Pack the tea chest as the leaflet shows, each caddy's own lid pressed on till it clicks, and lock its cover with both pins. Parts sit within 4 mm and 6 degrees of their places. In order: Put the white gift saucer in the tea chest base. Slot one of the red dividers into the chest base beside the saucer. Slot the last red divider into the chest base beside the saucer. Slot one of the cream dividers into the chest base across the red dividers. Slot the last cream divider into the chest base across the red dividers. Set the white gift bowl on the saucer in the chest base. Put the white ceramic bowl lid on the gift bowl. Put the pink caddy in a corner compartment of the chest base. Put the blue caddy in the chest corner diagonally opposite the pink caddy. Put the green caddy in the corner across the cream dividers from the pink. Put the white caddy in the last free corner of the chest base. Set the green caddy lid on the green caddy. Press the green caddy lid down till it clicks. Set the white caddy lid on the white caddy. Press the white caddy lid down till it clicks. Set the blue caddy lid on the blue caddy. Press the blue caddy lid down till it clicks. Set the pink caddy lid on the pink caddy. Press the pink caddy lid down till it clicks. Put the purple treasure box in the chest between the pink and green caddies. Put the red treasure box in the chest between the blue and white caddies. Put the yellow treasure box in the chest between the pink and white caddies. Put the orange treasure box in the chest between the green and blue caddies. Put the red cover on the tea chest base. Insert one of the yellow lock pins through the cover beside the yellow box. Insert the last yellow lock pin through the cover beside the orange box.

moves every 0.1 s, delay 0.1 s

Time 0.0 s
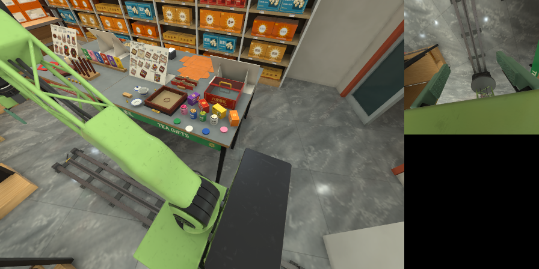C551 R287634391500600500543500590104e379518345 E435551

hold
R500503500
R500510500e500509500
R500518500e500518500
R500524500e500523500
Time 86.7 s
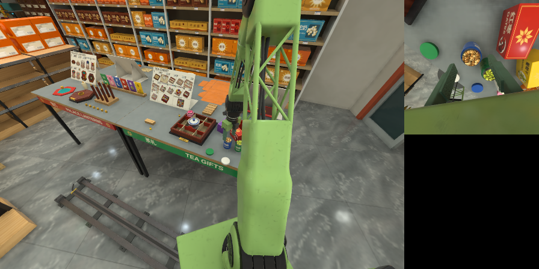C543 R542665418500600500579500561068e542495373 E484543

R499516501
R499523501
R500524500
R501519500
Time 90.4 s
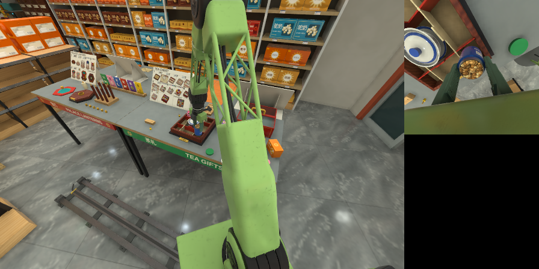C543 R494663435500600500567500426051e510501377 E484543

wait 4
R500501500
R499503500
R499505500
R499506500
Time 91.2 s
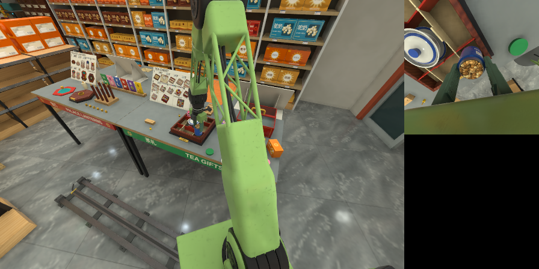C543 R494664435500600500567500426051e510502378 E484543

R500506500
R500505500
R500505500
R500506500
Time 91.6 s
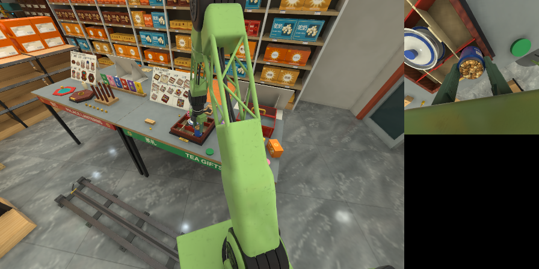C543 R494667436500600500567500426051e509504380 E484543

R500506500
R500505500
R500505500
R500506500
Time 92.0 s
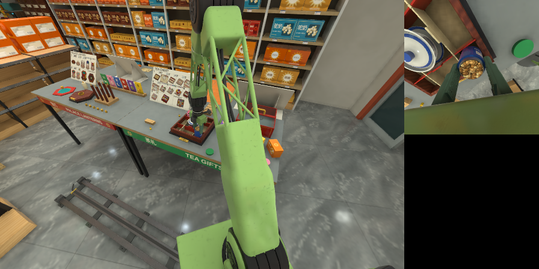C543 R494669436500600500567500426051e509505381 E484543

R500506500
R500505500
R500505500
R500505500
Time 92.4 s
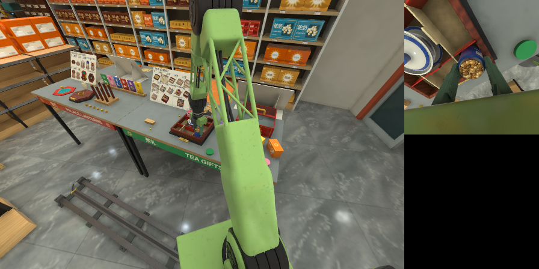C543 R494672436500600500567500426051e508507383 E484543

R500504500
R500503500
R500503500
R500503500
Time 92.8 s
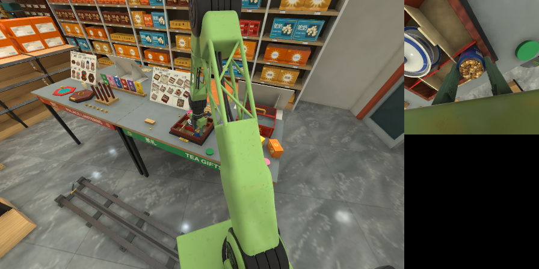C543 R494673436500600500567500426051e508508384 E484543

R500502500
hold
hold
R500501500500500500511
hold
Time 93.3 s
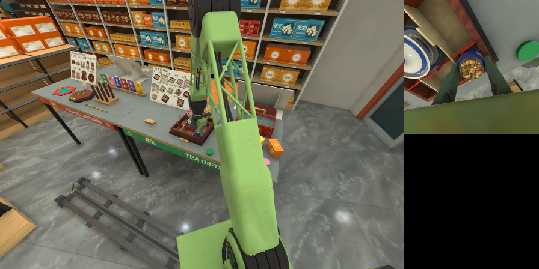C543 R494674436500600500567500426051e508508384 E484543

hold
hold
hold
hold
R500492500
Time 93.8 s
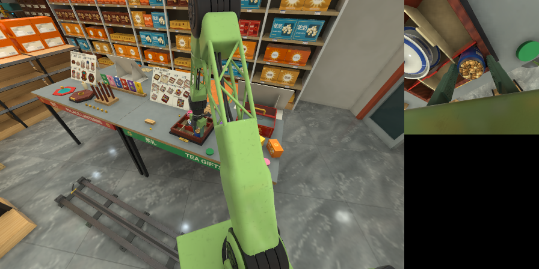C543 R494674436500600500567500426062e508508385 E484543

R501483500500500500506
R504470502
R509465505
R519474510
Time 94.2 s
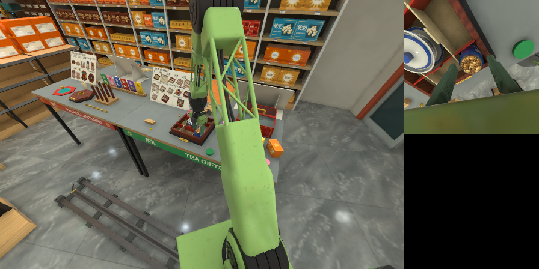C543 R495665436500600500567500426068e511502378 E484543

R526489514
R523499513
R515499508
R507500504
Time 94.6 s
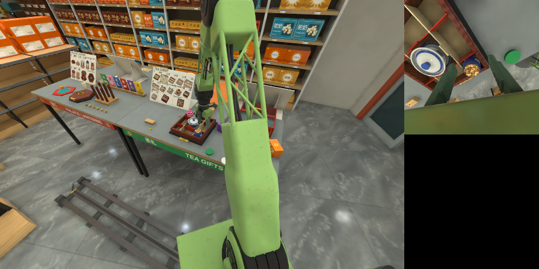C543 R504660441500600500567500426068e518501378 E484543

hold
hold
hold
B498498500
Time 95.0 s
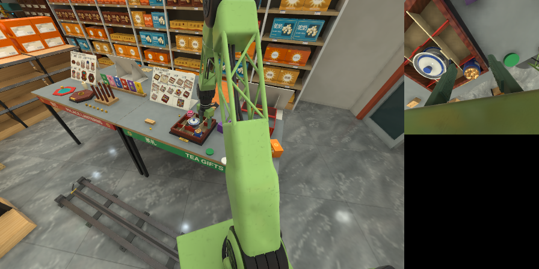C543 R505660442500600500567500426068e518501379 E484543

B492491501
B484482502
B475472503
B469464503
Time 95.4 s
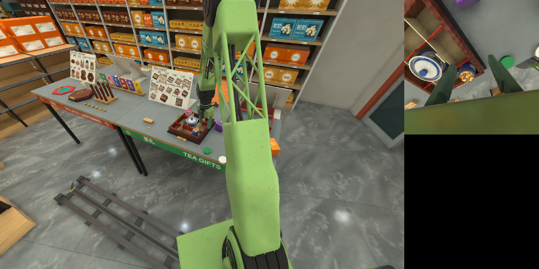C543 R505660442500600500567500426068e518501379 E484543

B463458504
B459454504
B457451504
B456451504
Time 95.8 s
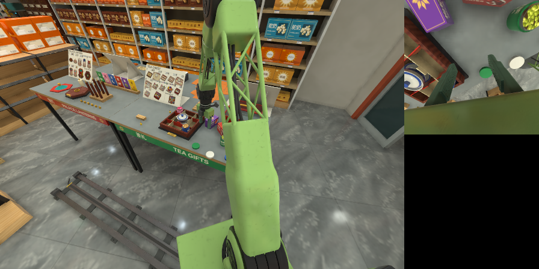C543 R505660442500600500567500426068e518501378 E484543

B458454504
B461458504
B466463504
B473470503
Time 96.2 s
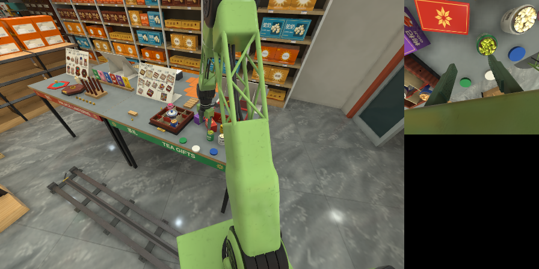C543 R505660442500600500567500426068e518501379 E484543

B481479502
B489489501
hold
hold
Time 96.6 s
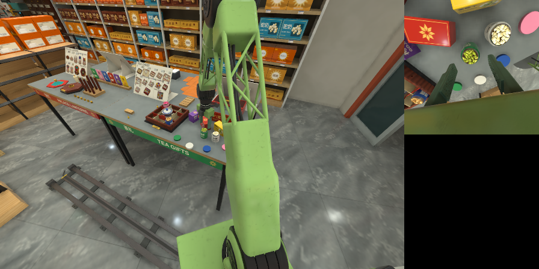C543 R505660442500600500567500426068e518501379 E484543

hold
hold
hold
hold
R499506500
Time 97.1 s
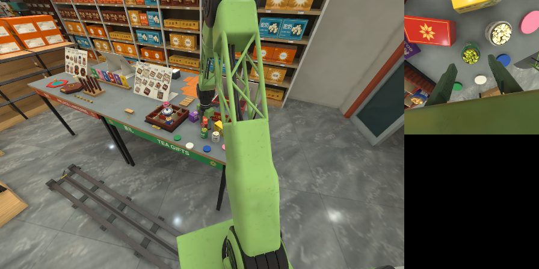C543 R505660442500600500567500426068e518501379 E484543

R498511500
R498513501
R499509500
R499505500
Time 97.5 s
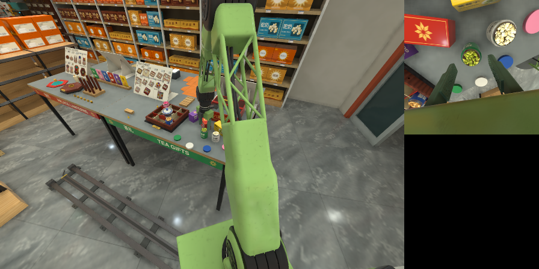C543 R505665442500600500567500426068e517504382 E484543

hold
hold
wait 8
R500508500500499500500
R499516500
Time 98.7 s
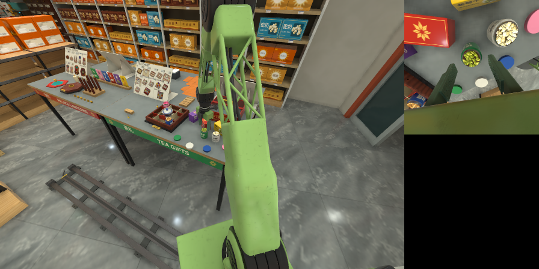C543 R504665442500600500567500426068e517505383 E484543

R499523501
R500523500
R500519500
R500512500
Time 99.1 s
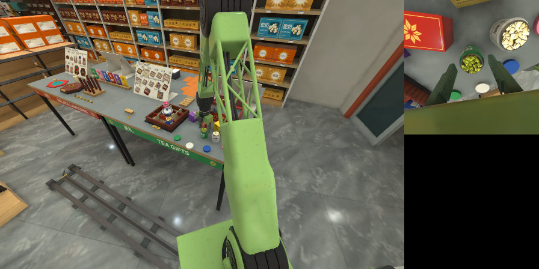C543 R504675442500600500568500426068e515510389 E484543

R500505500
hold
hold
R500500500500500500477
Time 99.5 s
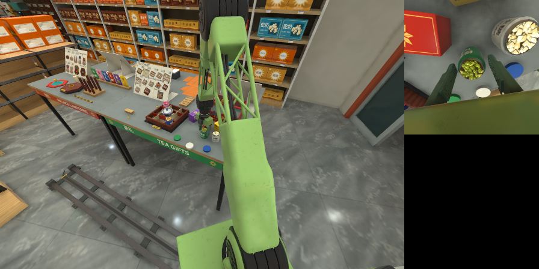C543 R504677442500600500568500426068e515511390 E484543

hold
hold
hold
hold
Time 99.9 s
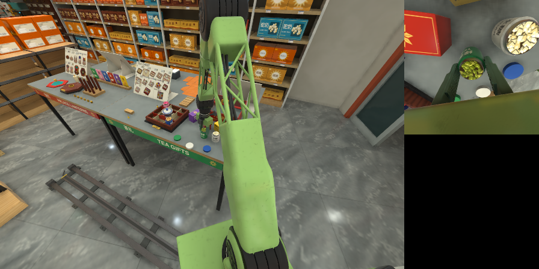C543 R504677442500600500568500426051e515511390 E484543

hold
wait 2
R500491500
R500480500500497500500
R498465502500488500500
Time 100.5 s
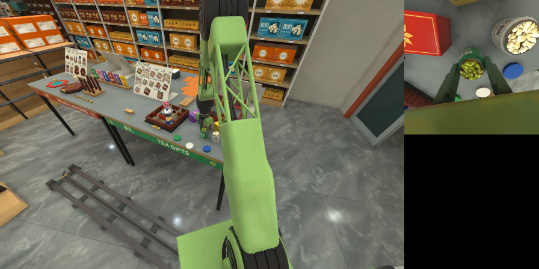C543 R504675442500600500568500427051e516509387 E484543

R495458507500479500500
R486466519500474500500
R477481533500473500500
R470494542500474500500
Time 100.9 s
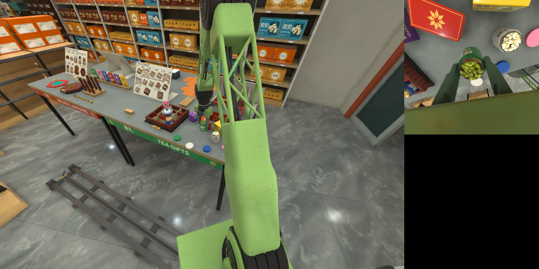C543 R500660448500600500587500451051e514504382 E484543

R469497543500474501500
R468497544501474501500
R468498544501475500500
R468498544501475500500
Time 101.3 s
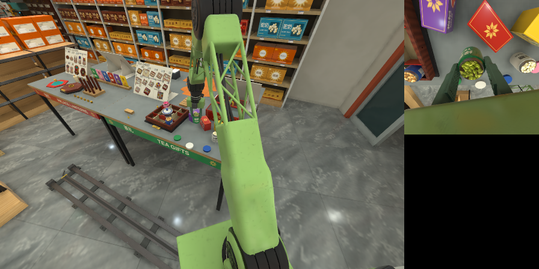C543 R487658466500600500599500488051e507513390 E484543

R469498544500475500500
R469498544500475500500
R468497544501474500500
R469498544501474501500
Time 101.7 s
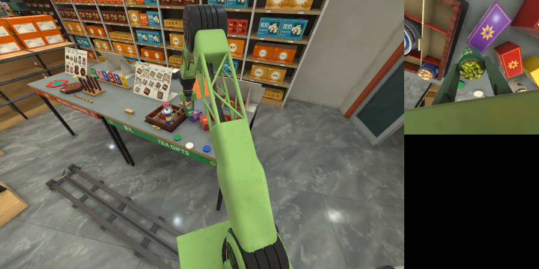C543 R473657485500600499597500525051e499525399 E484543

R469499542501475501500
R474506535501477500500
R481512526501479500500
R491514515500486500500
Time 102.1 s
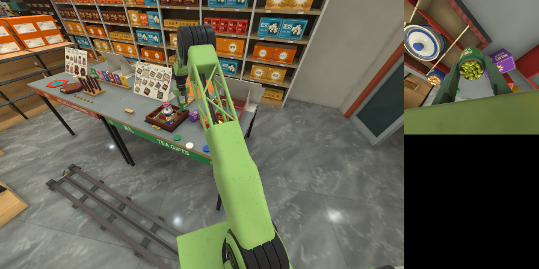C543 R461658501500600500582500558051e493538407 E484543

R497513505500493500500
R500508500501497500500
hold
hold
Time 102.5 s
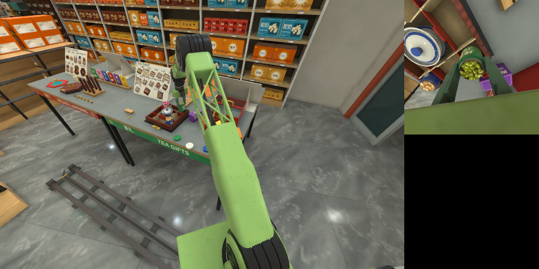C543 R460663503500600501575500566051e492541409 E484543

hold
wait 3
R500501500
R500503500499500500500
R500505500
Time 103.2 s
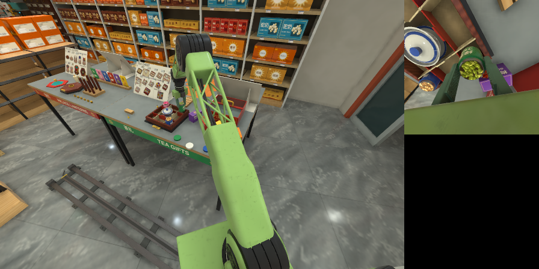C543 R460663503500600500575500566051e492542409 E484543

R500506500
R500505499
R500505499
R500505500
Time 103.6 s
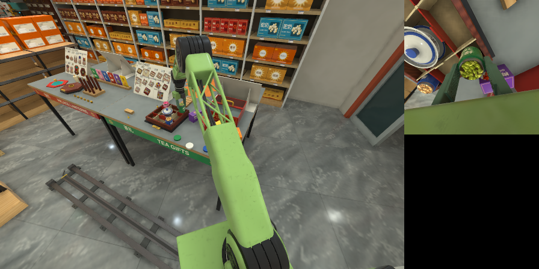C543 R460666503500600500575500566051e492543410 E484543

R500505501
R500505500
R500505500
R500505500
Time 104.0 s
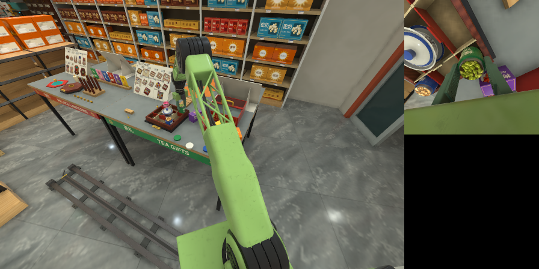C543 R460668503500600500575500566051e492544411 E484543

R500505500
R500505500
R500505500
R500506500
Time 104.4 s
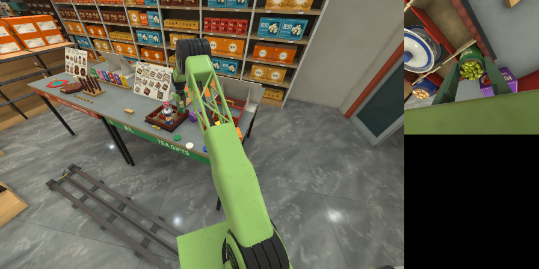C543 R460671503500600500575500566051e492545411 E484543

R500506500
R500505500
R500504500
R500503500
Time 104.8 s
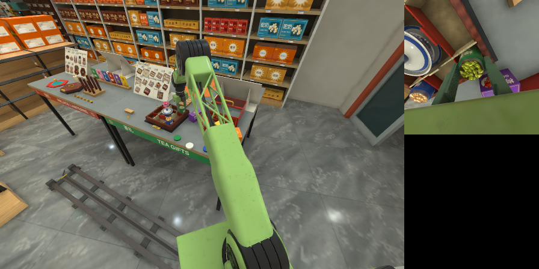C543 R460673503500600500575500566051e491546412 E484543

R500504500
R500503500
R500502500
R500501500
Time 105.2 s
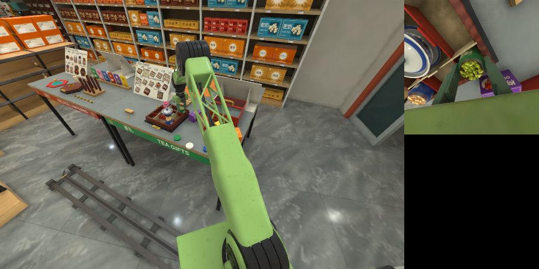C543 R460674503500600500575500566051e491547412 E484543

hold
hold
R500501500500500500511
hold
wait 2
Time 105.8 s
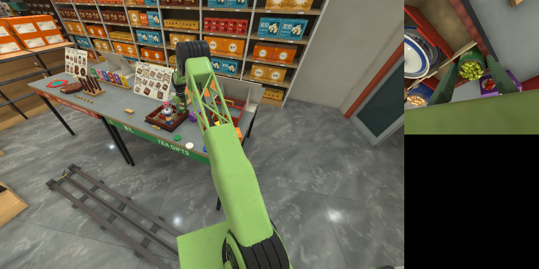C543 R460674503500600500575500566062e491547412 E484543

hold
hold
R500492500
R501481499500500500506
R504469495500502500500
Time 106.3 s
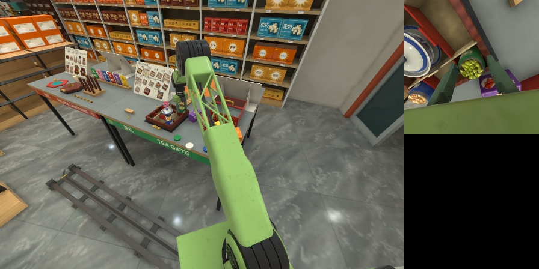C543 R460671503500600500575500566063e492545411 E484543

R510466489500505500500
R521477477500507500500
R531493466500508500500
R535502461499508500500
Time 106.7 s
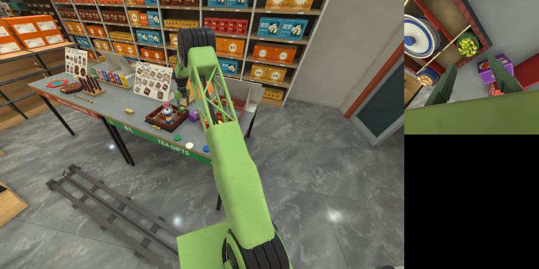C543 R468662494500600500581500559068e497532404 E484543

R535502460499508500500
R536502460500508500500
R537502460500508500500
R536502460499508500500
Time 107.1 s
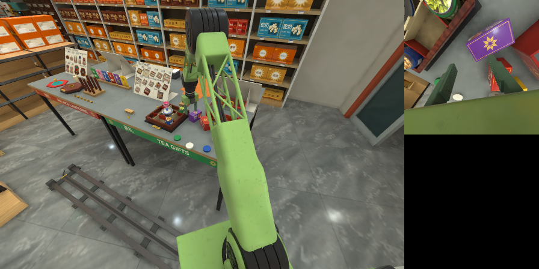C543 R483663477499600500587500549068e506520396 E484543

R535502460499508500500
R536503460499508499500
R536502460500508499500
R536502461500508500500
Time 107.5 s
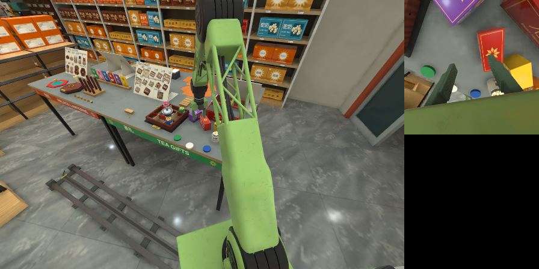C543 R499664460500600500592500538068e514511389 E484543

R535502460499508500500
R536502460499508500500
R535503461499508500500
R533502464500507500500
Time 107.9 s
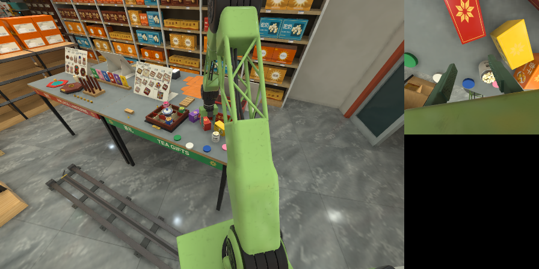C543 R514665443499600500596501527068e523503383 E484543

R528502469500506499500
R520501477499504499500
R512501486499503500500
R506501494
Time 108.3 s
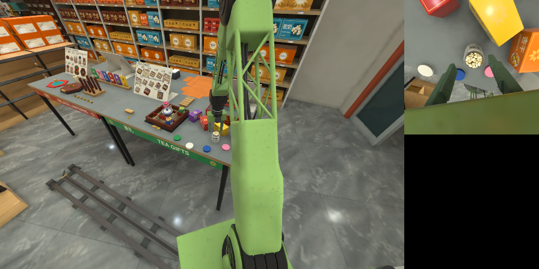C543 R523665433499600500598501520068e529500379 E484543

hold
hold
hold
hold
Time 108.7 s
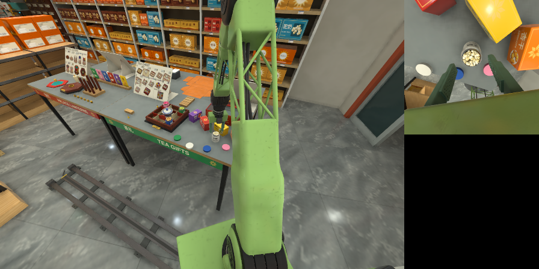C543 R524665432499600500598501520068e529500379 E484543

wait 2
R500508501
R499516501500499499500
R499523501
R500523500
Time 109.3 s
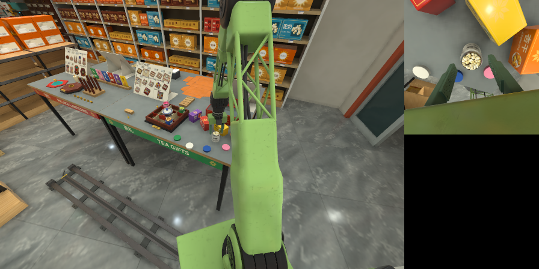C543 R523671433500600500598500520068e528504383 E484543

R501518500
R500512500
R500505500
hold
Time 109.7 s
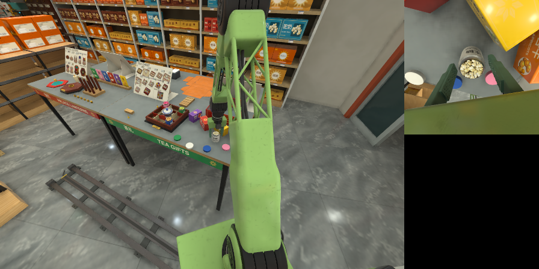C543 R524677433500600500598500520068e528507387 E484543

hold
R500500500500500500477
hold
hold
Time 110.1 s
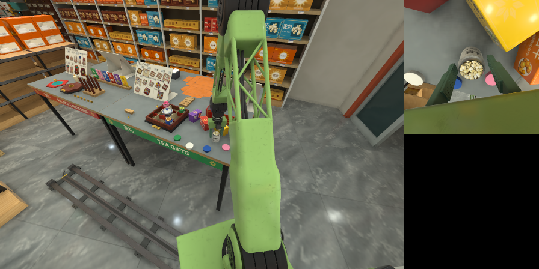C543 R524677433500600500598500520053e528507388 E484543

hold
hold
hold
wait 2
R500491500
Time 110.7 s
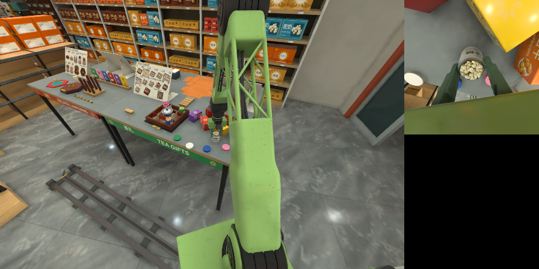C543 R524677433500600500598500520051e528507388 E484543

R499480500500499500500
R499464499500495500500
R496454501500490500500
R484456508500486500500
